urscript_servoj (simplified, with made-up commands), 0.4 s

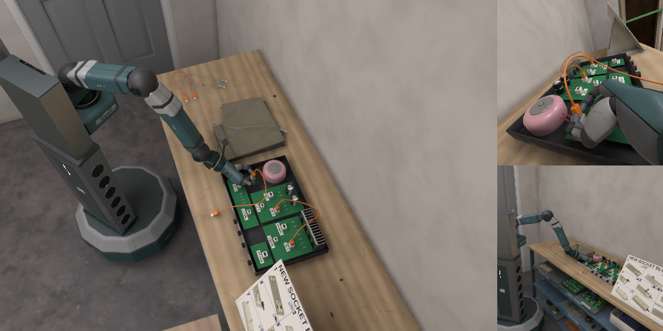R joints 81 67 88 -40 70, 211 -706 28, 66 -54 -52, -64 -77 -1, 3, tips 23 34 106, 18 59 109, 6 45 63. Torso joints 649. Base. Camera -529 -1149 1410, 47 30 -83, 54 -84 0
servoj([1.4109, 1.1669, 1.5415, -0.6976, 1.2281])
rq_move(246)
set_thumb([0.023, 0.034, 0.106])
set_index([0.018, 0.059, 0.109])
set_middle([0.006, 0.045, 0.063])
set_torso([0.649])
set_base([0.000, 0.000, 0.0000])

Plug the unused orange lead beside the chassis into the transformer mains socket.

servoj([1.4080, 1.1803, 1.5323, -0.6944, 1.2282])
rq_move(255)
set_thumb([0.021, 0.058, 0.089])
set_index([0.025, 0.031, 0.087])
set_middle([0.006, 0.045, 0.062])
set_base([0.000, 0.000, -0.0002])
